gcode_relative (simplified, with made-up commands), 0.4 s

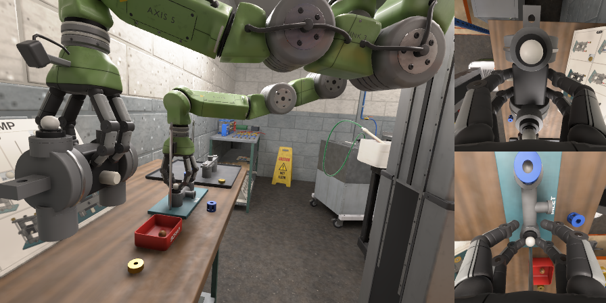R 579 -19 81, 0 0 -100, -100 3 0, 34, tips 19 -25 146, 18 25 146, -18 15 149, -18 -16 149. L 591 343 240, 0 7 -100, 100 -3 0, 47, tips 19 31 146, 18 -32 146, -18 -32 146, -18 31 146. Base. Camera 334 649 318, 14 -97 -18, -99 -15 6

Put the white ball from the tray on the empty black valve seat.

T1 G91 G1 X-0.4 Y-0.1 Z0.2 A0.0 B0.0 C0.0 S39.4
T1 M100 (thumb) 0.0 -3.2 0.0
T1 M100 (index) 0.0 3.1 -0.1
T1 M100 (middle) 0.0 8.2 0.5
T1 M100 (ring) 0.0 -6.6 1.3
T2 G91 G1 X-0.4 Y-0.1 Z0.2 A0.0 B0.0 C0.0 S31.8
